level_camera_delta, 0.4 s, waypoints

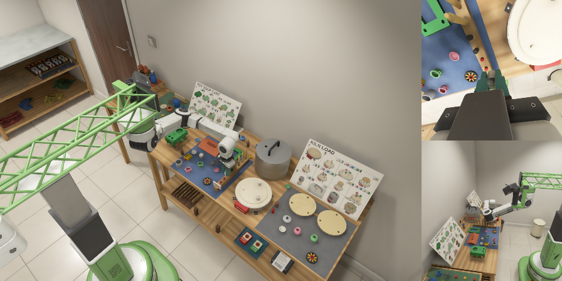R 38 1364 1100, -1 100 1, 63 1 -77, 19. Base. Camera 2305, -3 71 71, 100 4 0

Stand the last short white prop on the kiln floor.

R590509438499531499492 B500500500
